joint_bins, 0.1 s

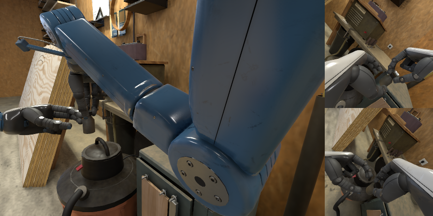R joints 20 5 -50 113 -7 -96 44, 587 95 175, -1 0 -100, 100 10 -1, 16, tips 21 47 176, 34 85 178, 9 84 178, -15 61 79, -31 60 72. L joints -10 25 -6 99 104 -43 -3, 585 153 136, 1 -98 -20, -100 -1 1, 56, tips 22 -28 177, 34 -105 178, 9 -105 178, -14 -57 94, -30 -55 84. Torso joints 399. Camera 53 -195 345, 96 5 -26, 6 -100 3

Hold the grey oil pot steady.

128 128 128 128 128 128 128 2 128 128 128 128 128 128 128 128 128 128 128 128 128 128 128 128 128 128 128 128 128 128 104 128 128 128 128 128 128 128 128 128 128 128 128 128 128 128 128
